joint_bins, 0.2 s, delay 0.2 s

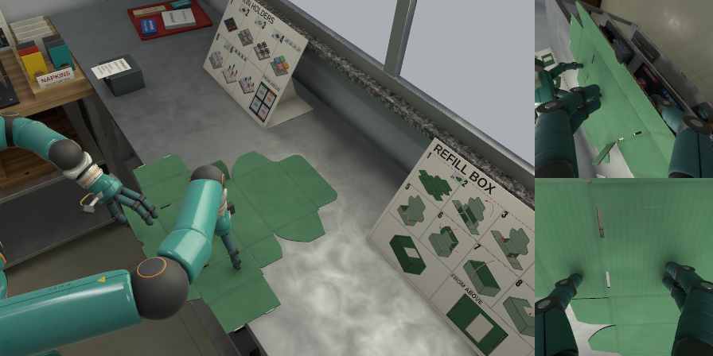R joints 112 47 -89 78 93 -73 -35, 602 -107 18, 8 1 -100, -1 100 1, 114, tips 0 -68 144, 12 64 146, -12 63 147. L joints 60 55 -39 133 50 -65 24, 458 37 53, 41 -59 -70, -42 56 -71, 68, tips 0 44 145, 12 -41 146, -12 -40 146. Torso joints 386. Base. Camera 333 -738 948, 37 59 -72, 84 -54 0

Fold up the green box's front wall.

128 128 128 128 128 128 128 225 128 128 128 128 128 128 128 128 128 150 116 126 105 134 105 144 110 128 127 128 128 128 128 128 128 128 128 128 128 128
